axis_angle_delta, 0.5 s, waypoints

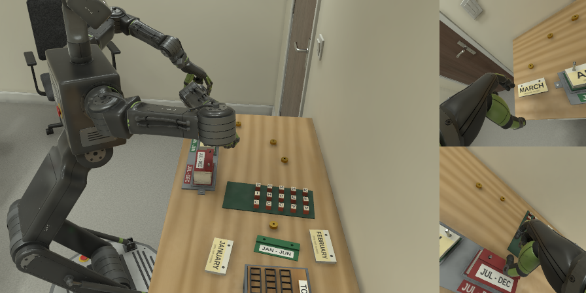R 394 -205 112, -5 3 -100, 88 -48 -6, 25, tips 16 19 107, 16 74 108, 6 44 74, -10 40 66, -22 39 59. L 480 176 129, -2 0 -100, -98 18 2, 75, tips 15 -2 124, 24 -92 125, 7 -92 125, -10 -40 66, -21 -39 60. Base. Camera -155 -1224 880, 40 74 -55, 89 -45 3

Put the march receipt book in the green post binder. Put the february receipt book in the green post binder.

right position: 3.6 -14.2 -0.1; rotation: -0.04 -1.00 0.00 1.1; gripper: 2.5; thumb: 0.0 -0.1 0.0; index: 0.1 0.1 0.0; middle: 0.0 0.0 0.0; ring: 0.0 0.0 0.0; little: 0.0 0.0 0.0
left position: 5.4 -4.9 -6.2; rotation: -0.01 -0.02 -1.00 18.3; gripper: 7.6; thumb: 0.0 0.0 0.0; index: 0.0 0.0 0.0; middle: 0.0 0.0 0.0; ring: 0.0 0.0 0.0; little: 0.0 0.0 0.0
base: 0.0 0.0 0.0
